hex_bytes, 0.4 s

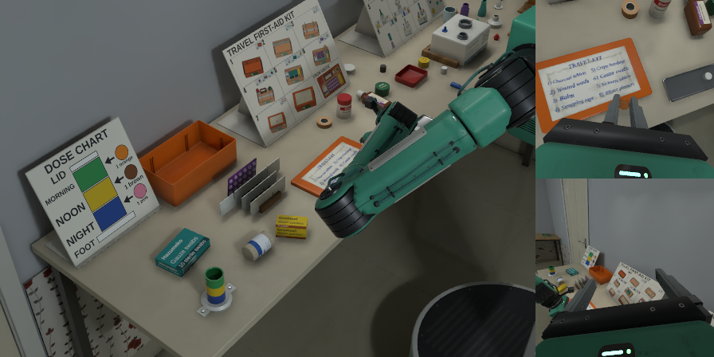R 455 837 1807, -100 7 -6, -8 -33 94, 110. L 264 1256 1557, -19 87 46, 92 -1 40, 19. Base. Camera 1319, -1 65 76, 100 1 0

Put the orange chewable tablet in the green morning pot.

8027FD80480080080000067C2B160A9D57F74CCDDF800800800
